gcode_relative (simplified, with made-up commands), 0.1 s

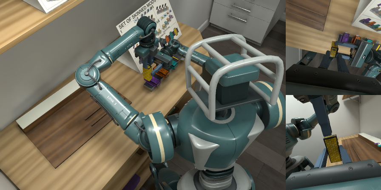R 437 111 983, -58 82 0, 82 57 -1, 37. L 428 121 1044, -1 0 -100, 58 -82 0, 24. Base. Camera -337 350 1876, 58 -15 -80, -29 -96 -3

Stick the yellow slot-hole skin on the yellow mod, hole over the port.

T1 G91 G1 X0.0 Y0.0 Z0.0 A0.0 B0.0 C0.0 S0.0
T2 G91 G1 X-0.6 Y0.1 Z0.1 A0.0 B0.0 C0.0 S22.3
